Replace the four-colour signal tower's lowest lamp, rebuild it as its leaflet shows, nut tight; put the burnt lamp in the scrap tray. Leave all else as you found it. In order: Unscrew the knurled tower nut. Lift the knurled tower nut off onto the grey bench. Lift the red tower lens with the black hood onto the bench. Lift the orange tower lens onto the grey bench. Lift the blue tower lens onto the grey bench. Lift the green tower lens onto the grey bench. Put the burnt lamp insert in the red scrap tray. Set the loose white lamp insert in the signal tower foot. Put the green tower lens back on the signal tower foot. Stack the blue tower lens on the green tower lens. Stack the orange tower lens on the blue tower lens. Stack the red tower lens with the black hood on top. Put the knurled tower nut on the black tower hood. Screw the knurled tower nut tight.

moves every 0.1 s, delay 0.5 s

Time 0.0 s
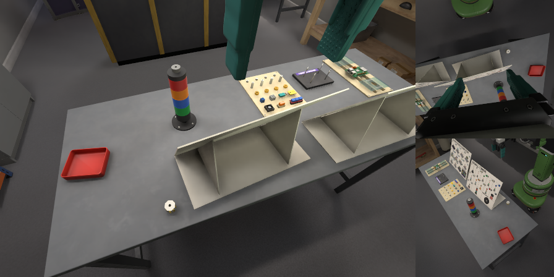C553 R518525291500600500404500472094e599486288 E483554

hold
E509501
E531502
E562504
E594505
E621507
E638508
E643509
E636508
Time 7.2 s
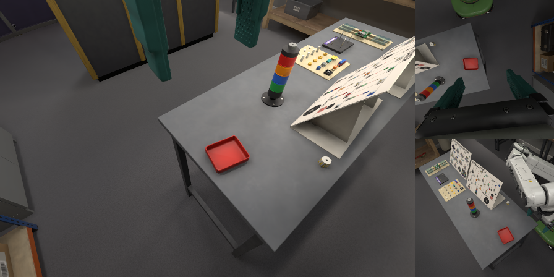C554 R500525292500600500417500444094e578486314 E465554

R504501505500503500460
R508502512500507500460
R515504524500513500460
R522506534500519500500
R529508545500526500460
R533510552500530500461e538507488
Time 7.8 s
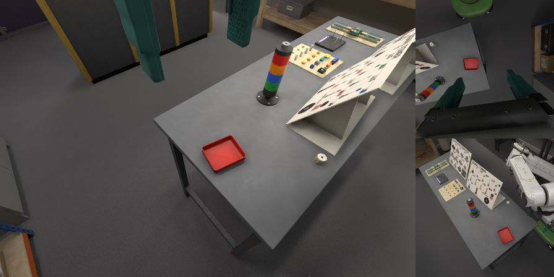C555 R500524294500600500419500442094e577485318 E464554

R536511555500531500500e535505486
R536510555501531500500
R536510556501531500500
R536510556500532500500
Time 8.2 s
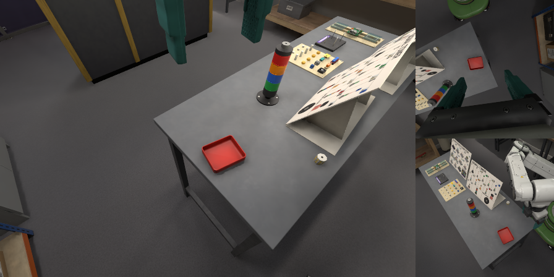C555 R507526304500600500409500458081e586488317 E464554

R536510555500532499500
R535511555501533499500
R535511555501535500500
R536512555501538500500
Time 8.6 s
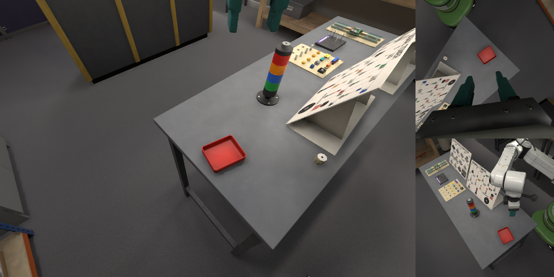C555 R523531329500600500400500507042e603492310 E464554

R536512554501542500500
R536513552501546499500
R534514547501550499500
R531514541501553500500
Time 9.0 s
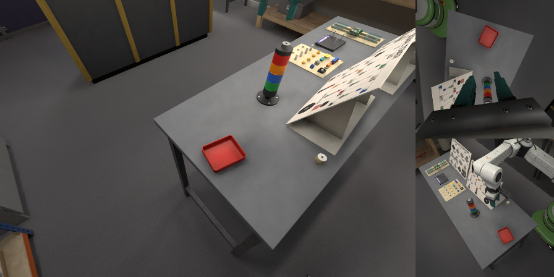C555 R537535350500600499412500547042e606494309 E464554

R527513533501554500500
R522513524501554500500
R516512514501554499500
R513512506500555499500
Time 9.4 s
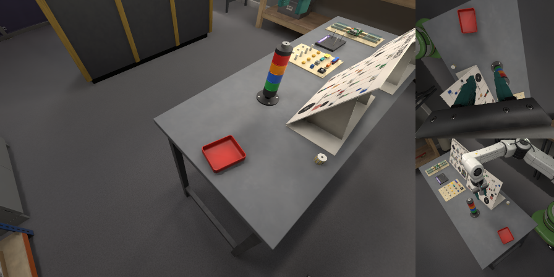C555 R553540373500600499456501590042e605496311 E464554

R510511500500555500500
R508511496501555500500
R506510495501555500500
R504510497500555500500
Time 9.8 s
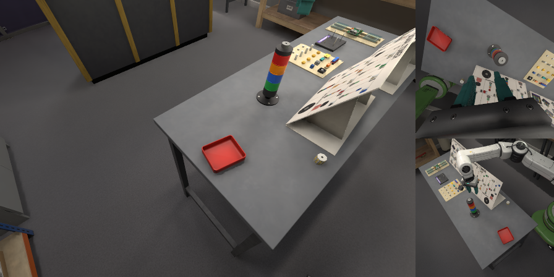C555 R565547387500600500532501595042e602500314 E464554

R504509500500555500500
R503509502500555500500
R502508504500555500500
R501508506500555500500
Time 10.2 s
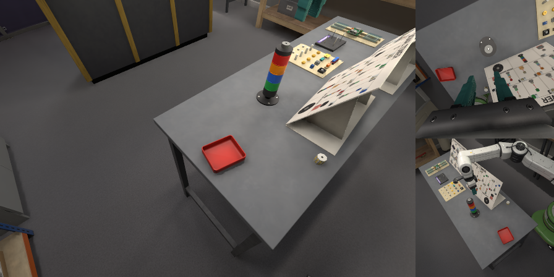C555 R567556386500600500595500532042e603505311 E464554

R499508508500555500500
R499507510500555500500
R498507513500555500500
R497507515500555500500
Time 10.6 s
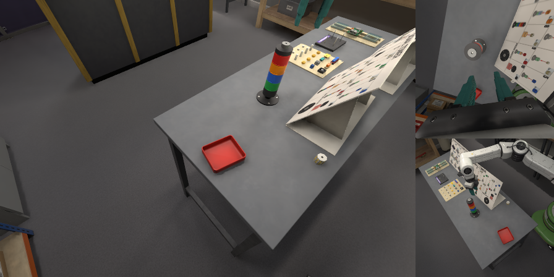C555 R572556388500600500588500453042e606501312 E464554

R496507515500555500500
R497506515500554500500
R497505515500552500500
R497505514500547500500
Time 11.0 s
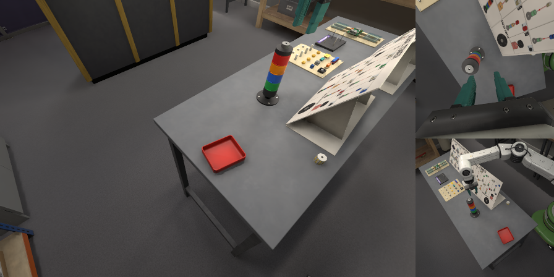C555 R572559391500600500536500407042e603502314 E464554

R498504510500535499500
R499502506500522499500
R499500503501511500500
hold
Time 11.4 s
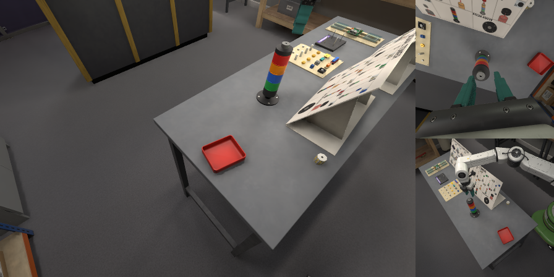C555 R567567397500600500450500414042e591509318 E464554

hold
hold
hold
hold
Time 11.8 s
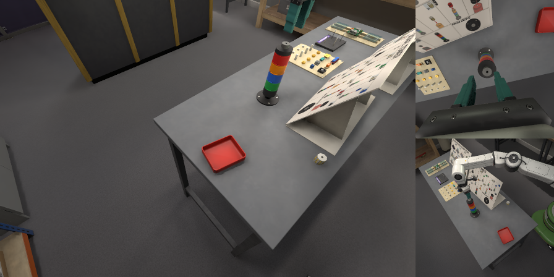C555 R566568400500600500418500443042e587511320 E464554

hold
R499507499499499500500
R498515498499498500500
R496523498500497500500
R497526498
R498524499500499500500
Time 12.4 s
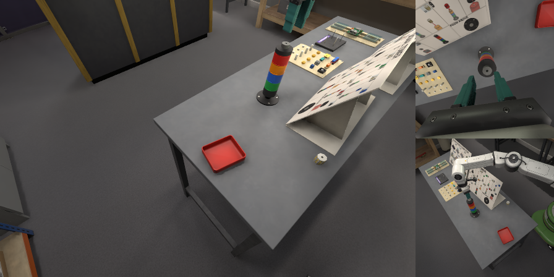C555 R570564402500600500416500446042e590507322 E464554

R499518499500499500472
R500509499
R501503500
hold
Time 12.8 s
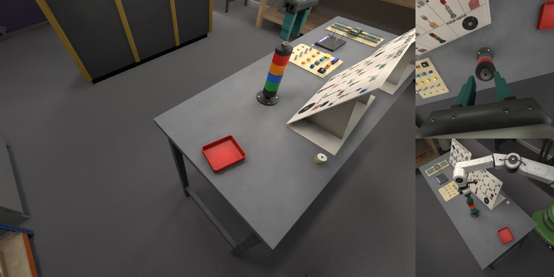C555 R568573401500600500417500444042e591511322 E464554

hold
hold
R500499500
hold
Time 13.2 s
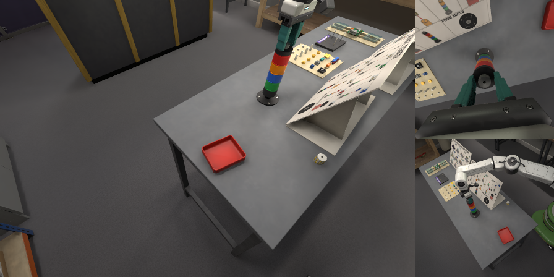C555 R565582400500600500418500442038e588517321 E464554

hold
hold
hold
hold
